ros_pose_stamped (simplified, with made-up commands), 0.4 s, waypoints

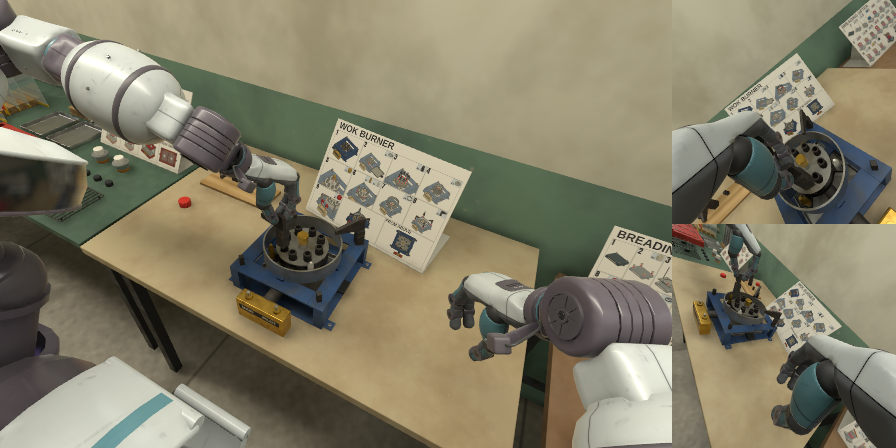R 504 -428 241, -1 -1 -100, 82 58 -1, 36, tips 21 30 153, 34 86 154, 9 87 154. L 597 14 233, 3 0 -100, -96 28 -3, 5, tips 22 -45 153, 34 -71 154, 9 -70 155. Base. Camera 102 -351 768, 67 30 -68, 46 -88 6
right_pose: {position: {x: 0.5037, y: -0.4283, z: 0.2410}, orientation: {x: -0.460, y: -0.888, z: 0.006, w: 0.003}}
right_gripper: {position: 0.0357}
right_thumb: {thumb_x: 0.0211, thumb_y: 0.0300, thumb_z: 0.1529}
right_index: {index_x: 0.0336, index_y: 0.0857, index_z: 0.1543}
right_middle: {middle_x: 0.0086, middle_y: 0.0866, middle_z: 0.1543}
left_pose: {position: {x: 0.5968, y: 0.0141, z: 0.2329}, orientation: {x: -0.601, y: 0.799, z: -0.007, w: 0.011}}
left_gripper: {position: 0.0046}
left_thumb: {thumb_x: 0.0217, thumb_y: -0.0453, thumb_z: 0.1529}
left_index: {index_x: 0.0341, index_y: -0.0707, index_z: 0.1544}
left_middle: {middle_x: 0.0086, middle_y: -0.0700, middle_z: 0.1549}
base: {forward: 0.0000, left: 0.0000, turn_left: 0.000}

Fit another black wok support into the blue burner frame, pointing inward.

right_pose: {position: {x: 0.5034, y: -0.4285, z: 0.2414}, orientation: {x: -0.460, y: -0.888, z: 0.005, w: 0.003}}
right_gripper: {position: 0.0362}
right_thumb: {thumb_x: 0.0213, thumb_y: 0.0301, thumb_z: 0.1529}
right_index: {index_x: 0.0336, index_y: 0.0851, index_z: 0.1544}
left_pose: {position: {x: 0.5694, y: -0.0817, z: 0.2316}, orientation: {x: -0.472, y: 0.882, z: -0.013, w: 0.004}}
left_gripper: {position: 0.0000}
left_thumb: {thumb_x: 0.0236, thumb_y: -0.0632, thumb_z: 0.1469}
left_index: {index_x: 0.0323, index_y: -0.0621, index_z: 0.1514}
left_middle: {middle_x: 0.0079, middle_y: -0.0604, middle_z: 0.1505}
base: {forward: -0.0002, left: -0.0002, turn_left: 0.000}
